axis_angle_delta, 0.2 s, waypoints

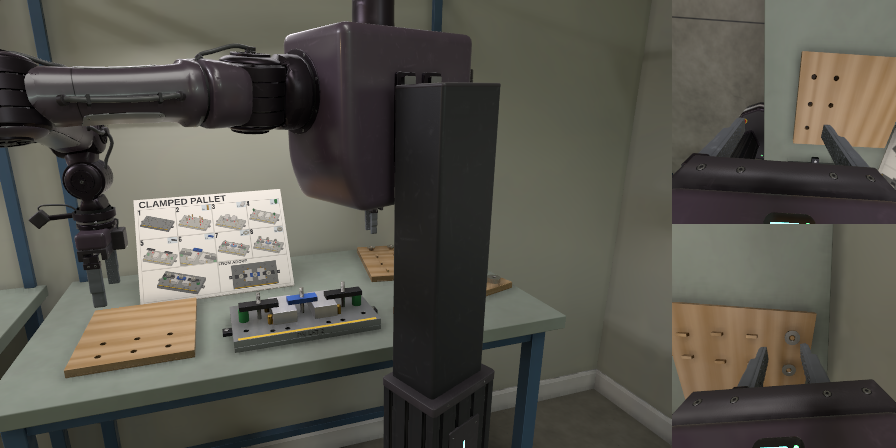R 551 -449 102, -1 1 -100, 92 -38 -1, 42. L 346 409 195, 0 0 -100, 91 -40 0, 102. Base. Camera -537 547 525, 76 -59 -27, -62 -79 -2

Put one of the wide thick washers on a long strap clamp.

right position: 0.7 -1.2 -1.6; rotation: -0.77 -0.64 -0.01 0.3
left position: 0.0 0.0 0.0
base: 0.0 0.0 0.0
